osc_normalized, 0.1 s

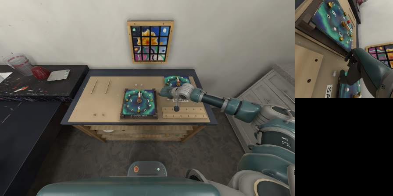R 565 -139 864, 39 -15 -91, 37 93 0, 19, tips 17 23 106, 17 71 108, 6 44 74, -10 40 66, -22 39 60. Base. Head 0 54. Camera 126 -5 1454, 59 0 -81, 0 -100 0

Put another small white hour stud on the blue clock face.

[0.027, -0.035, -0.045, -0.001, -0.025, 0.048, 0.60, 0.000, 0.000, 0.000, 0.000, 0.000, 0.000, 0.000, 0.000, 0.000, 0.000, 0.000, 0.000, 0.000, 0.000, 0.000, 0.000, 0.000, 0.000, 0.000, 0.000]
